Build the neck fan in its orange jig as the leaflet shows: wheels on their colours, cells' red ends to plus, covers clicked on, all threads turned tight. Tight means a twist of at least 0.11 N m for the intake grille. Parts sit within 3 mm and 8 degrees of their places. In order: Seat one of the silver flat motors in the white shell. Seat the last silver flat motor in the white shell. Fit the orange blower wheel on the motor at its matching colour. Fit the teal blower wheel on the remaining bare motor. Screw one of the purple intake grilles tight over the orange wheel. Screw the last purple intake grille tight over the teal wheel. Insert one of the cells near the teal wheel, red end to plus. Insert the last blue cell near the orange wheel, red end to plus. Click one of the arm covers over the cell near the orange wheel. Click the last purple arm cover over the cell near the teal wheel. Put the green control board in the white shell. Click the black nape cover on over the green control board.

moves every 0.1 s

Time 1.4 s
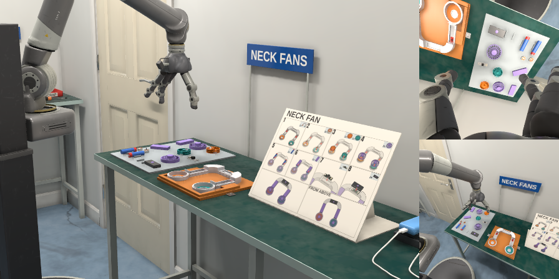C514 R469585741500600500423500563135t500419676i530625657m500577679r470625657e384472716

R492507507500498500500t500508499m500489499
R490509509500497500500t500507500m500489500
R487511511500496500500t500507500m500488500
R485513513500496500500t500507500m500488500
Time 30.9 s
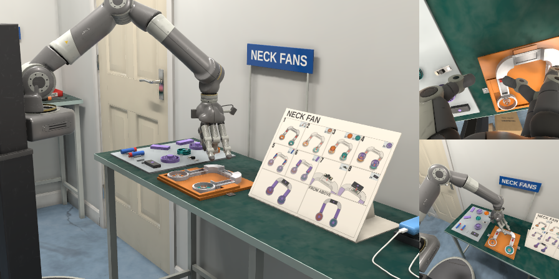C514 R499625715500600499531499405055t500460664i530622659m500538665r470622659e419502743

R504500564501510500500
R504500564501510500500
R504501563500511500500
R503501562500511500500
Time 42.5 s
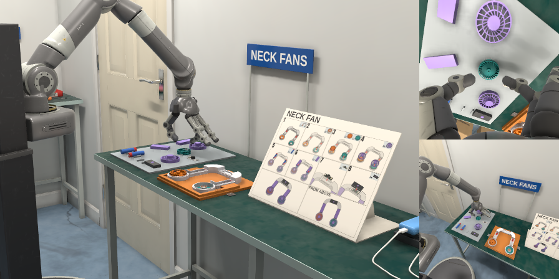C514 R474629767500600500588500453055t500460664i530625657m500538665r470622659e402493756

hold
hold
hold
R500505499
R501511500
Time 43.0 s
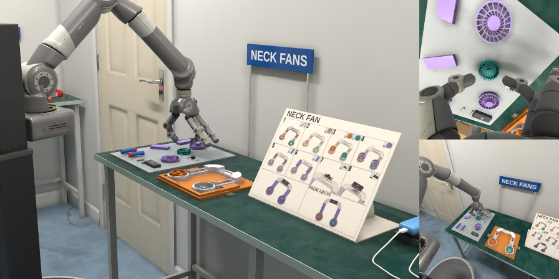C514 R474630767500600500588500453055t500460664i530625657m500538665r470622659e403494756

R501515500
R501515500
R500512500
R500509500
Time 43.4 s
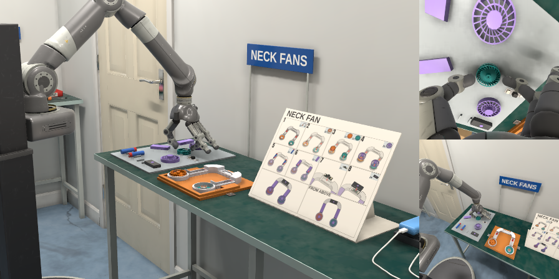C514 R474637767500600500588500453055t500460664i530625657m500538665r470622659e406497758

R500505500
R500503500
hold
hold
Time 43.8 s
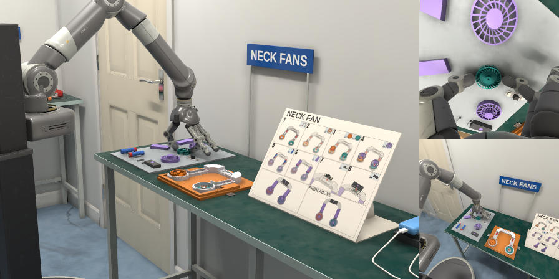C514 R474639767500600500588500453055t500460664i530625657m500538665r470622659e407498758

Rt500502497m500496495r500503497
Rt500505495m500495495
Rt500505495
Rm500496498r500503497
Rm500496499
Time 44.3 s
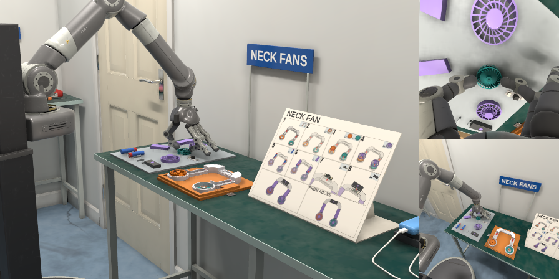C514 R474638767500600500588500453045t500465658i530625657m500533660r470621660e407498758

Rt500501500
Rt500499503r500503497
Rt500503502i500496503m500492497r500501499
Rt500506500i500492507m500488495r500497503
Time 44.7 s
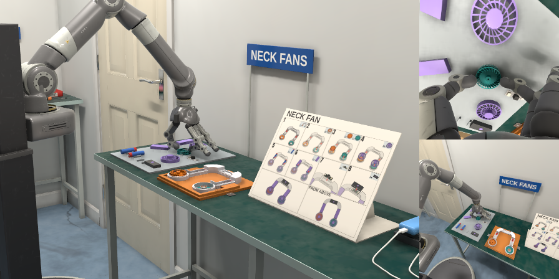C514 R474638767500600500588500453045t500463659i530625657m500532660r470620661e407498758

Rt500507499i500492507r500494505
Rt500508496i500492506m500488496r500492506
Ri500492506r500492506
Ri500493505
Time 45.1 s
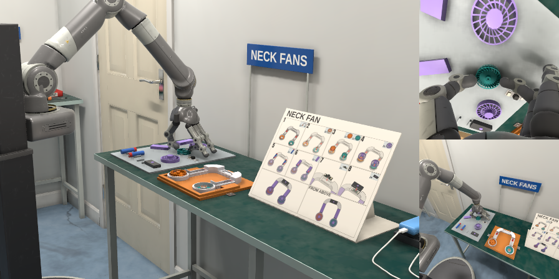C514 R474638767500600500588500453045t500463660i530614666m500532660r470612667e407498758

Ri500492505r500496503
Ri500493505
R500499500i500494504
R500494500
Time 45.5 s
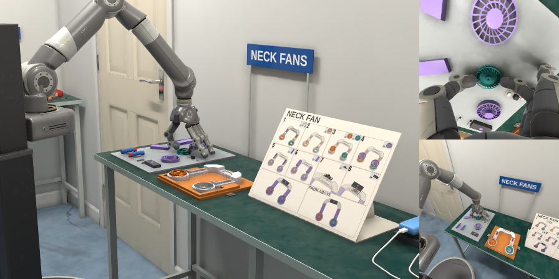C514 R474638767500600500588500453045t500463660i530606671m500532660r470608670e407498758

R500487500i500500499
R500479499i500501499
R500475497500499500500i500499500
R502477489500495500500i500495503
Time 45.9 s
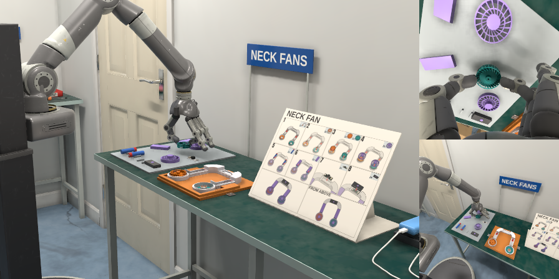C514 R474630767500600500588500453045t500463660i530605672m500532660r470608670e403494756

R505482478500490500500
R507490463500483500500
R509497451499477500500
R511500445500474501500
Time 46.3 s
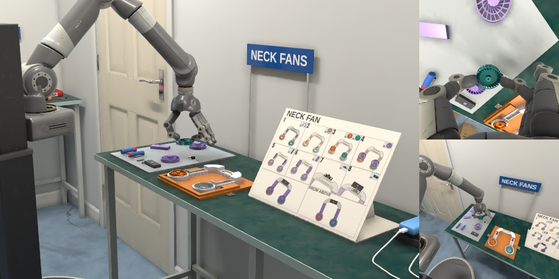C514 R477625752501600500597499477045t500463660i530600675m500532660r470608670e404489746

R511501441500472501500
R511500439500472500500
R511499439500472500500
R511499440500472500500
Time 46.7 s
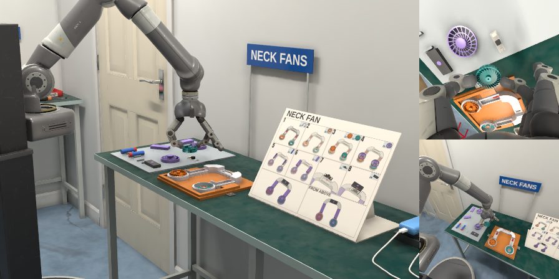C514 R481625728500600500599500515045t500463660i530600675m500532660r470608670e410489729

R512500440499472500500
R512500440499471499500
R511500440500471500500
R511500439500472500500
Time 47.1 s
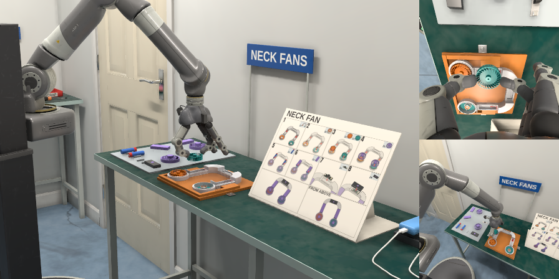C514 R487625698500600500580500561045t500463660i530600675m500532660r470608670e415491713

R511500439500472500500
R511501442500472499500
R511501445499474499500
R509503452499478500500
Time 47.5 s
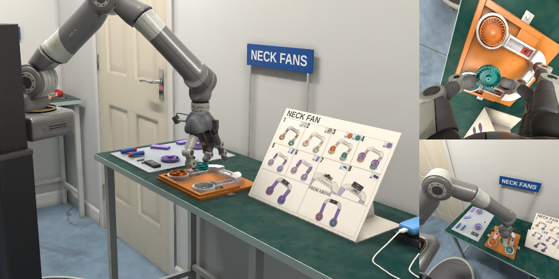C514 R492626672500600500547500588045t500463660i530600675m500532660r470608670e418496696

R507504461500481500500
R505505471500486499500
R504504480499491499500
R502503490499495499500
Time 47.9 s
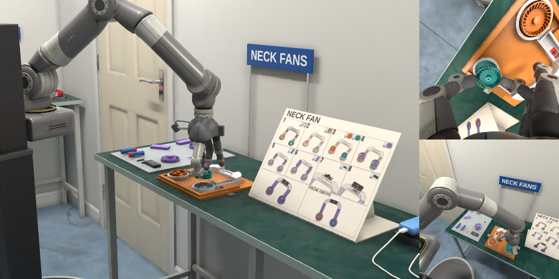C514 R495627658500600500526500596045t500463660i530600675m500532660r470608670e420501687

R501503497
R500502499500500500500
hold
hold
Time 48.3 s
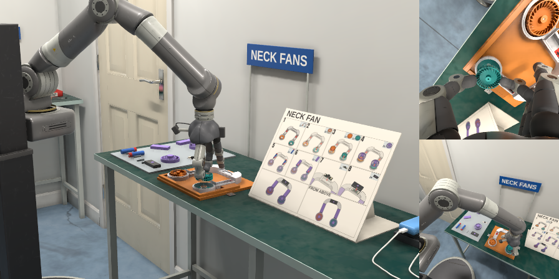C514 R495628657500600500525500597045t500463660i530600675m500532660r470608670e420502686

Rt500509496m500488497
R499500500
R499504500
R498508501500499500500
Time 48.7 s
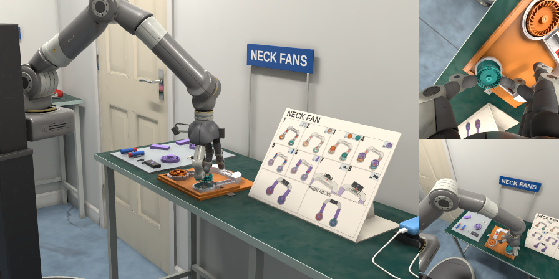C514 R495630657500600500525500597045t500464659i530600675m500532662r470608670e420502686

R498510501
R499511500
R500510500
R500508500
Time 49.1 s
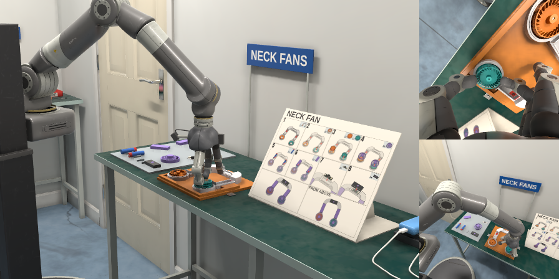C514 R494634657500600500524500597045t500464659i530600675m500532662r470608670e421504686

R500505500
R500503500
R500502500
R500502501
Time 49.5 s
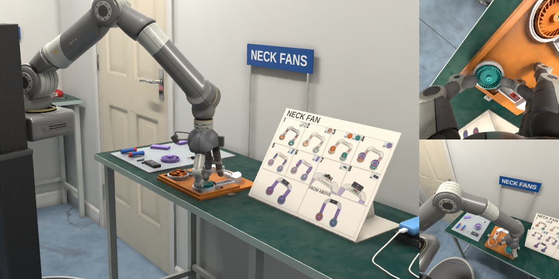C514 R494636657500600500524500597045t500464659i530600675m500532662r470608670e422505685

hold
hold
hold
Rt500504499m500493498
Rt500499500m500499500
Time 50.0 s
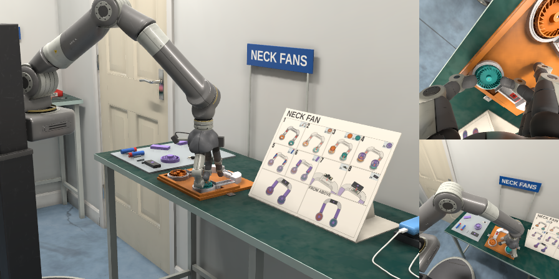C514 R494636657500600500524500597045t500464659i530600675m500532662r470608670e422505685

Rt500498502m500501502
Rt500499501m500502503
hold
Rt500499502i500506497r500504497
